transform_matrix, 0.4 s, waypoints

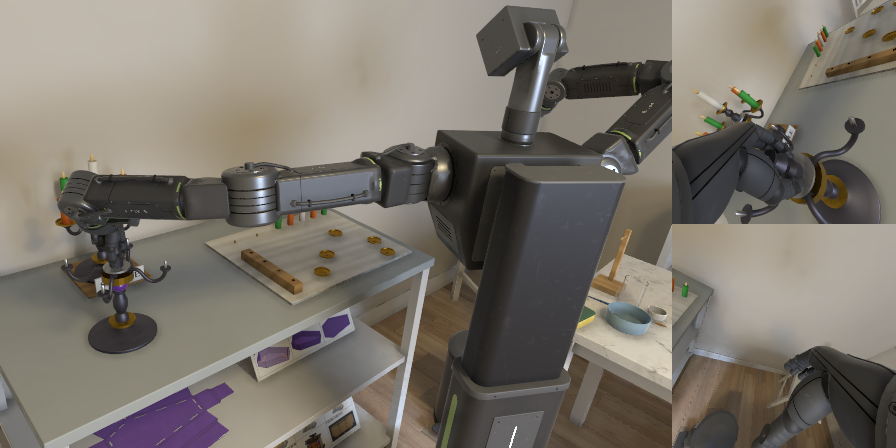R 483 -300 1184, 0 0 -100, 100 0 0, 81, tips 13 -10 103, 18 89 104, 3 90 105, -11 90 102, -24 88 86. L 189 763 1004, -1 0 -100, -100 10 1, 21, tips 16 -23 104, 21 -56 105, 6 -56 105, -8 -34 49, -18 -34 44. Base. Camera -803 595 1543, 87 -25 -42, -24 -97 9
right matrix: 0.000 1.000 -0.003 0.483 1.000 0.000 0.000 -0.300 0.000 -0.003 -1.000 1.184; gripper: 0.081; thumb: 0.013 -0.010 0.103; index: 0.018 0.089 0.104; middle: 0.003 0.090 0.105; ring: -0.011 0.090 0.102; little: -0.024 0.088 0.086
left matrix: -0.098 -0.995 -0.007 0.189 -0.995 0.098 -0.001 0.763 0.002 0.007 -1.000 1.004; gripper: 0.021; thumb: 0.016 -0.023 0.104; index: 0.021 -0.056 0.105; middle: 0.006 -0.056 0.105; ring: -0.008 -0.034 0.049; little: -0.018 -0.034 0.044
base: 0.000 0.000 0.000

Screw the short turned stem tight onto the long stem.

right matrix: 0.000 1.000 -0.002 0.482 1.000 0.000 0.001 -0.300 0.001 -0.002 -1.000 1.184
left matrix: 0.464 -0.886 -0.004 0.188 -0.886 -0.464 -0.007 0.763 0.004 0.007 -1.000 1.005; gripper: 0.029; thumb: 0.015 -0.019 0.104; index: 0.020 -0.060 0.105; middle: 0.006 -0.060 0.105; little: -0.017 -0.033 0.044
